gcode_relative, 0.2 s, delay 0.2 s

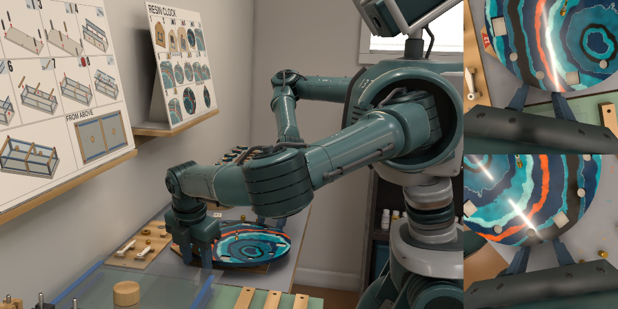R 327 -43 26, 19 19 -96, 89 -44 9, 46. L 440 197 26, -2 -30 -95, -92 39 -10, 45. Base. Camera 149 1116 482, 23 -95 -22, -97 -24 2

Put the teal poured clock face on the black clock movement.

T1 G91 G1 X-1.7 Y-2.6 Z0.3 A0.0 B0.0 C0.0 S45.4
T2 G91 G1 X1.6 Y3.5 Z0.2
